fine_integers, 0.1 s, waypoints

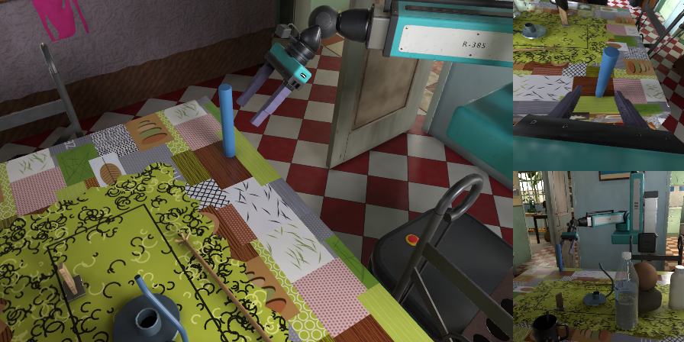R 449 575 132, 9 70 -70, 99 -13 0, 80. Camera -281 989 731, 62 -37 -69, -52 -86 -1
44908,57530,13215,-18866,-16539,-7847,8001

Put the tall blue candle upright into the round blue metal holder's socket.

46037,59810,10740,-18877,-16546,-7834,7201
